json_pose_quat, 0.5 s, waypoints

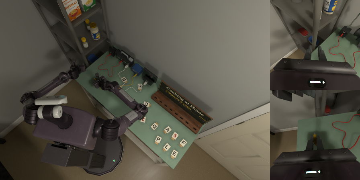R 529 70 96, 44 64 -63, 82 -57 0, 10. L 622 215 159, 80 14 -59, 17 -99 0, 21. Base. Camera -73 -376 1389, 41 6 -91, 20 -98 2
{"right": {"position": [0.529, 0.070, 0.096], "rotation": [0.200, -0.800, -0.419, -0.380], "gripper": 0.010}, "left": {"position": [0.622, 0.215, 0.159], "rotation": [0.039, -0.887, -0.077, -0.453], "gripper": 0.021}, "base": [0.000, 0.000, 0.000]}

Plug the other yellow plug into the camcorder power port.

{"right": {"position": [0.555, 0.047, 0.216], "rotation": [0.111, -0.874, -0.230, -0.414], "gripper": 0.000}}
